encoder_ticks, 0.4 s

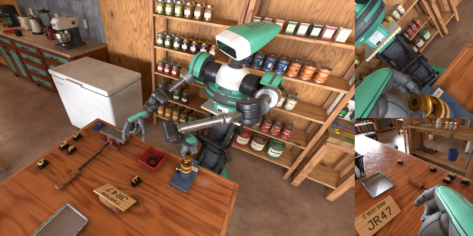R joints 46 28 -33 104 13 -88 96, 613 -159 212, 48 40 -78, 63 -77 0, 48, tips 15 3 125, 15 90 126, 7 43 74, -10 41 66, -21 40 59. L joints 100 2 -110 41 130 -115 -147, 491 61 170, 1 -1 -100, 99 -11 1, 20, tips 16 -28 124, 24 -64 125, 5 -61 124, -10 -43 56, -22 -42 51. Torso joints 368. Base. Camera 944 328 794, -62 -47 -62, -64 77 6
2576,2363,1671,3230,2193,1043,3144,48,15,3,125,15,90,126,7,43,74,-10,41,66,-21,40,59,3182,2076,791,2515,3526,745,371,20,16,-28,124,24,-64,125,5,-61,124,-10,-43,56,-22,-42,51,368,0,0,2048

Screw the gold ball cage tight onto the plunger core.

2575,2363,1671,3230,2192,1043,3144,48,16,3,125,15,90,126,7,43,74,-10,41,65,-21,40,59,3183,2078,789,2519,3526,745,376,26,16,-24,123,24,-67,125,5,-65,124,-10,-42,56,-21,-41,51,368,0,0,2048
